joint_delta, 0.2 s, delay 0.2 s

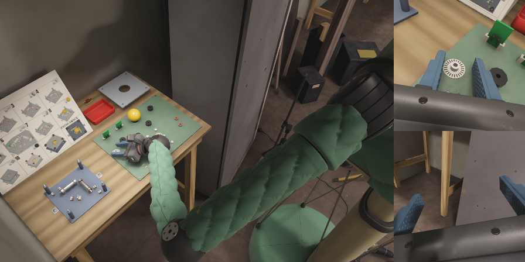R joints -44 21 -20 101 164 -29 -7, 243 -120 693, 80 58 -14, 59 -73 34, 110. L joints 21 60 -54 98 164 61 102, 753 570 882, 76 49 -43, 55 -84 1, 40. Torso joints 891. Base. Camera -17 894 1983, 44 -45 -78, -69 -72 3

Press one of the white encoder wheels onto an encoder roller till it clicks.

R500500500501500501500500 L458419601482495645469500 B500500500
